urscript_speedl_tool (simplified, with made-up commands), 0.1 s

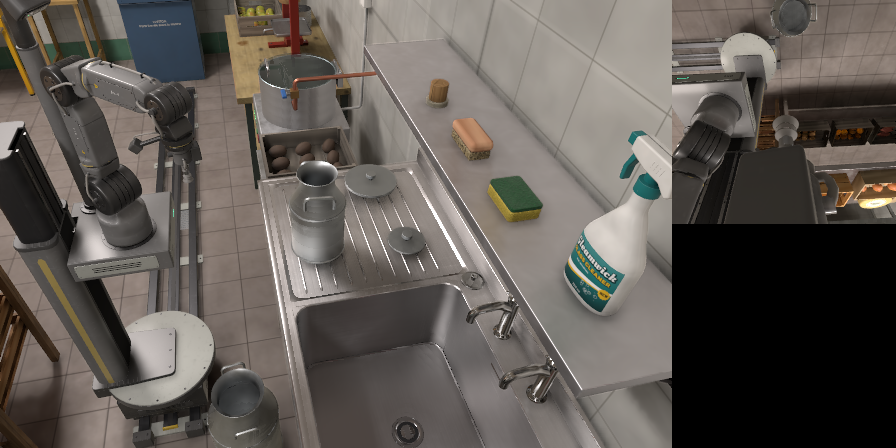R -336 715 911, 2 100 -2, 41 -3 -91, 40. Camera 1992, 1 68 73, 100 -2 0

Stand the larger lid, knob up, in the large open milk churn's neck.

speedl(in_tool([0.175, -0.104, 0.111, -0.05, 0.06, -0.51]), a=5)
rq_move(0)
